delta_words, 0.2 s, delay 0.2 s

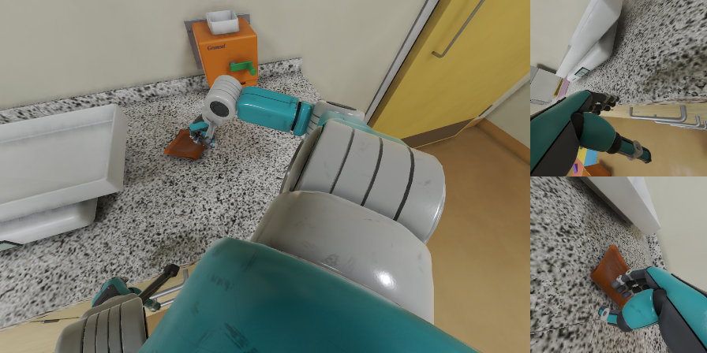R -151 360 337, 1 100 0, -93 1 36, 26, tips 10 13 81, 14 49 82, 3 49 82, -8 49 80, -19 50 72. L -212 375 9, 0 100 0, 90 0 -44, 63, tips 10 8 81, 14 -69 82, 3 -70 83, -8 -70 80, -19 -69 68. Camera 416, 0 84 55, 100 0 0

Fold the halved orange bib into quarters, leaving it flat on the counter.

R left 10 up 1 away 7 tipaway 1 tipright 1 open 14t500490500i500510500m500511500r500510500l500510499 L down 1
